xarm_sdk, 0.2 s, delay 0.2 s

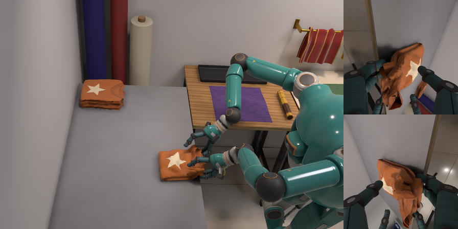R 552 -100 49, 69 24 -68, -70 -3 -71, 71, tips 0 -47 146, 12 41 147, -12 41 147. L 549 23 52, 71 -19 -68, 69 2 72, 67, tips 0 46 145, 12 -40 147, -12 -38 146. Base. Camera 820 1110 1290, -9 -76 -65, -100 5 9
right.set_servo_cartesian([552.4, -99.6, 49.4, -133.8, 8.5, -78.6])
right.set_gripper_position(482)
right.move_thumb(0.0, -47.2, 145.5)
right.move_index(11.5, 41.5, 146.7)
right.move_middle(-11.5, 41.3, 146.6)
left.set_servo_cartesian([548.6, 23.4, 52.1, 133.3, 8.4, 83.1])
left.set_gripper_position(453)
left.move_thumb(0.0, 45.5, 145.5)
left.move_index(11.5, -39.9, 146.6)
left.move_middle(-11.5, -37.7, 146.3)
base.move(0.0, 0.0, 0.0)

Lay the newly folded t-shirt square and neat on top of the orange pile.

right.set_servo_cartesian([549.4, -99.3, 45.3, -133.7, 8.5, -78.6])
right.set_gripper_position(387)
right.move_thumb(0.0, -39.8, 145.5)
right.move_index(11.5, 33.6, 146.7)
right.move_middle(-11.5, 33.6, 146.6)
left.set_servo_cartesian([544.9, 22.5, 48.1, 133.3, 8.4, 83.1])
left.set_gripper_position(355)
left.move_thumb(0.0, 37.9, 145.5)
left.move_index(11.5, -32.0, 146.6)
left.move_middle(-11.5, -30.0, 146.3)
base.move(0.1, 0.0, 0.0)
